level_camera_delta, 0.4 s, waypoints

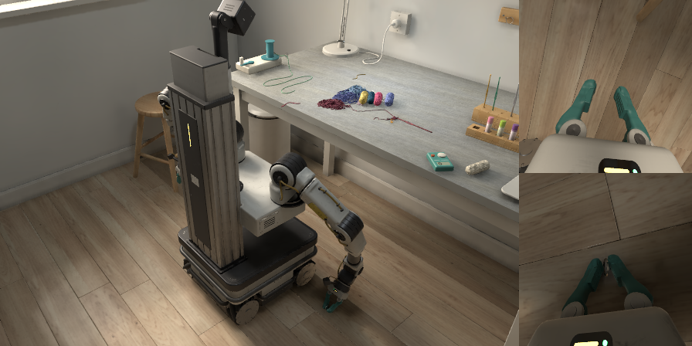R 231 1441 1242, -52 74 -42, -63 0 78, 7. L -403 1219 1855, -26 93 27, 72 0 70, 27. Camera 1456, -1 54 84, 100 3 0

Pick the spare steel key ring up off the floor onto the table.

R501498501500500500501 L500500500
